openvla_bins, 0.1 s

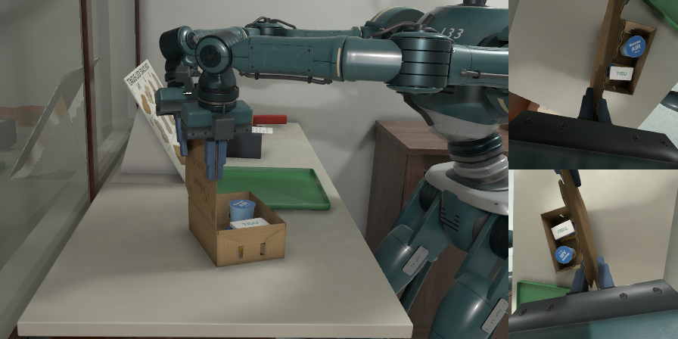R -124 -39 1114, 11 99 -2, -94 10 -34, 16. L -69 4 984, -6 91 42, 94 -9 34, 4. Base. Camera 471, 4 -95 -29

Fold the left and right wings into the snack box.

128 128 128 128 128 128 51 128 128 128 128 128 128 0 128 128 128
